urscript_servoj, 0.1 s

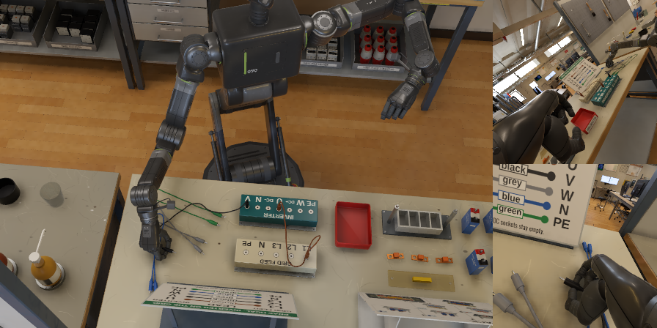R joints 21 24 22 79 32 -67 11, 533 -463 -3, 21 37 -91, 87 -49 0, 2, tips 20 33 107, 19 55 109, 7 45 62, -10 44 55, -22 42 51. L joints 67 102 -68 113 148 -48 -66, 356 351 252, 24 -35 -90, -52 74 -43, 10, tips 17 -29 106, 17 -65 108, 6 -43 74, -10 -40 66, -21 -39 60. Torso joints 369. Base. Camera 1291 -405 1716, -51 15 -85, 26 97 1
servoj([0.3581, 0.4141, 0.3885, 1.3711, 0.5607, -1.1667, 0.1914]) # right
rq_move(249) # right
set_thumb([0.020, 0.033, 0.107]) # right
set_index([0.019, 0.055, 0.109]) # right
set_middle([0.007, 0.045, 0.062]) # right
set_ring([-0.010, 0.044, 0.055]) # right
set_little([-0.022, 0.042, 0.051]) # right
servoj([1.1681, 1.7784, -1.1895, 1.9751, 2.5850, -0.8391, -1.1545]) # left
rq_move(227) # left
set_thumb([0.017, -0.029, 0.106]) # left
set_index([0.017, -0.065, 0.108]) # left
set_middle([0.006, -0.043, 0.074]) # left
set_ring([-0.010, -0.040, 0.066]) # left
set_little([-0.021, -0.039, 0.060]) # left
set_torso([0.369])
set_base([0.000, 0.000, 0.0000])

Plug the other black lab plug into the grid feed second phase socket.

servoj([0.3594, 0.4149, 0.3879, 1.3616, 0.5615, -1.1651, 0.1882]) # right
rq_move(242) # right
set_thumb([0.020, 0.030, 0.107]) # right
set_index([0.018, 0.057, 0.109]) # right
set_middle([0.007, 0.045, 0.063]) # right
set_ring([-0.010, 0.043, 0.056]) # right
servoj([1.1678, 1.7775, -1.1877, 1.9751, 2.5827, -0.8397, -1.1510]) # left
rq_move(226) # left
set_index([0.018, -0.065, 0.108]) # left
set_little([-0.021, -0.039, 0.059]) # left
